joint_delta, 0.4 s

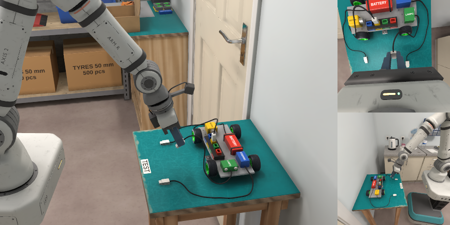R joints -13 16 128 3 13 -1, 525 111 109, 37 10 -92, 20 -98 -3, 15. Torso joints 429. Camera 527 -893 784, -3 86 -50, 100 3 -1

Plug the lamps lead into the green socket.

R483521525495281511485
